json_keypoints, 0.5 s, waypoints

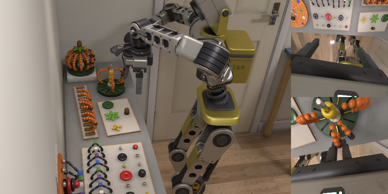R 391 -305 88, 13 2 -99, 17 -98 0, 14. L 336 225 408, 0 0 -100, 0 -100 0, 110. Base. Camera 373 1330 1160, -5 -80 -60, -100 2 5
{"right": {"points": [374.9, -307.5, 207.3, 387.8, -288.0, 88.3, 393.8, -321.7, 88.4]}, "left": {"points": [335.9, 224.5, 527.7, 336.1, 159.6, 407.7, 335.9, 289.6, 407.8]}, "base": [0.0, 0.0, 0.000]}

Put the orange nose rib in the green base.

{"right": {"points": [375.1, -307.9, 196.8, 389.3, -295.3, 77.9, 392.9, -315.3, 77.9]}}
